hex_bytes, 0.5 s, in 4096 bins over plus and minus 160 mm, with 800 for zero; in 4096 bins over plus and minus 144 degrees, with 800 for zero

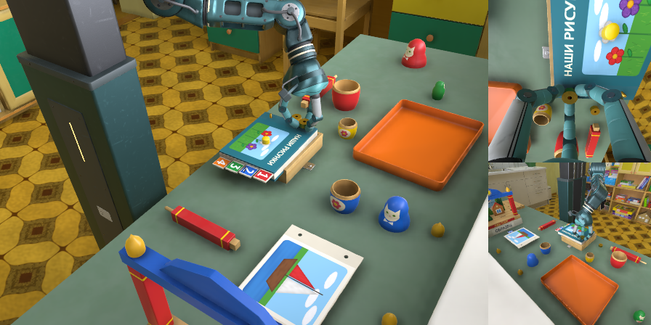R 100 595 877, -1 100 0, -44 0 90, 21, tips 0 -19 152, 17 10 151, -17 10 152. Base. Camera 670, -5 63 78, 100 7 0

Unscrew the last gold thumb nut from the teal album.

8007F97FC7FF8037F8C3F8007AD8078458318057AE838808800800800
